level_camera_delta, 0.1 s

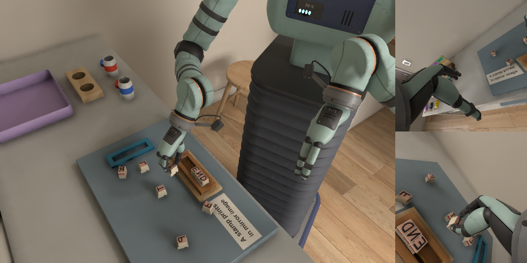R -69 627 488, -1 100 -1, -70 -1 -71, 8, tips 13 24 104, 13 52 105, 5 37 55. L 220 474 395, 0 100 0, 53 0 85, 81, tips 13 10 103, 18 -89 104, 3 -90 105. Base. Camera 735, 0 71 70, 100 0 0

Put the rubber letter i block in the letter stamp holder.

R539507530501516500492t502516495i503484494m500500499 L500500500 B500500500
